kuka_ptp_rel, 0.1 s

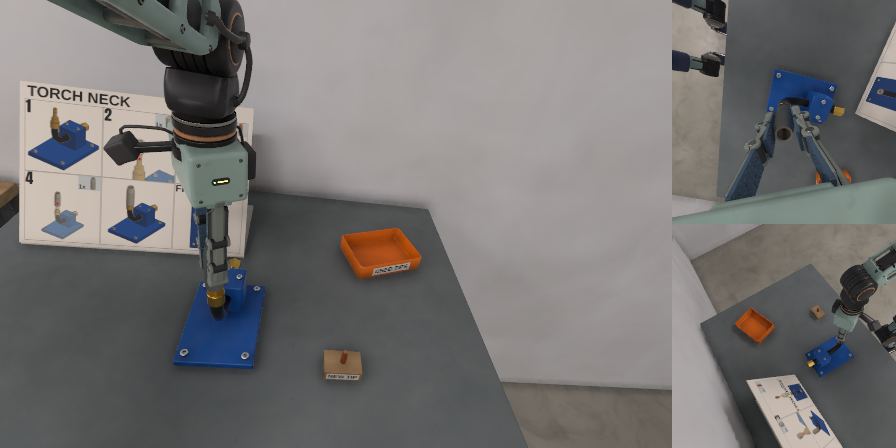R joints 14 30 9 84 -5 67 54, 566 -75 184, -1 0 -100, 85 53 -1, 25. Torso joints 355. Camera 195 -194 544, 81 -7 -59, 2 -99 15

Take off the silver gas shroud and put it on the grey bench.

PTP_REL {A1 -0.04, A2 -0.59, A3 -0.03, A4 -1.15, A5 0.16, A6 1.72, A7 -0.14}
GRIP(0.0)
